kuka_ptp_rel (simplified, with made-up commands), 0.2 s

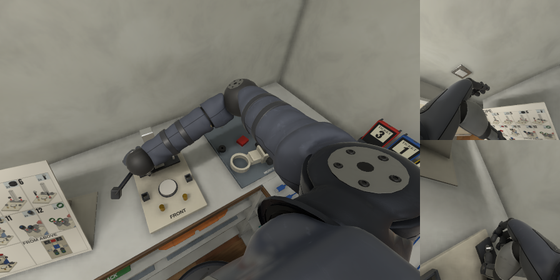R joints 72 28 -106 99 26 -68 72, 547 -96 31, 8 -27 -96, 96 28 0, 12, tips 17 28 107, 18 66 108, 6 43 73, -10 41 63, -22 40 58. L joints 103 47 -70 104 75 -96 54, 550 200 443, 0 0 -100, -100 0 0, 96, tips 15 12 123, 21 -106 124, 4 -106 125, -13 -107 122, -28 -104 102. Torso joints 738. Base. Head -40 50. Camera 109 -49 645, 49 -41 -77, -64 -76 0

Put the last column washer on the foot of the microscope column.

R: PTP_REL {A1 0.39, A2 0.15, A3 0.27, A4 0.67, A5 0.41, A6 -0.56, A7 -0.17}
R: GRIP(12.4)
R: SET_thumb({thumb_x 0.4, thumb_y -1.6, thumb_z -0.1})
R: SET_index({index_x 0.0, index_y 1.1, index_z 0.1})
R: SET_ring({ring_x 0.0, ring_y 0.0, ring_z 1.0})
R: SET_little({little_x 0.8, little_y -0.1, little_z 1.7})
